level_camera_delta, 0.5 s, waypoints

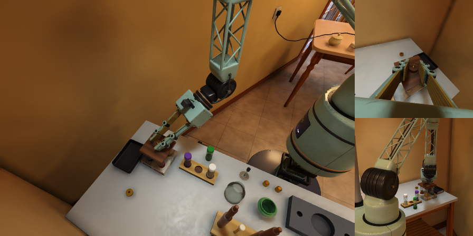R -91 618 395, -72 59 -36, -45 0 90, 35. Camera 771, -2 76 64, 100 2 0

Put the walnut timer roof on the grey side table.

R500440470500500500465
